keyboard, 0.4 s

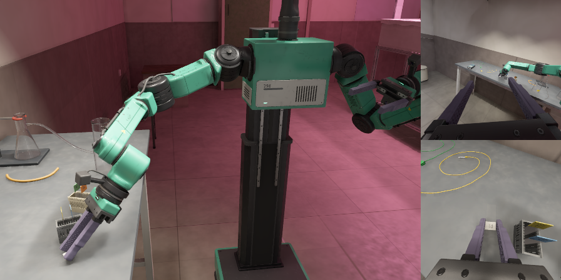R -308 491 589, -58 71 -41, -58 0 81, 24. L 395 218 820, -85 7 -53, -52 -30 80, 80. Camera 510, 0 37 93, 100 0 0

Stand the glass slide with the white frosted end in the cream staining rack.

R> d1 r21 x3
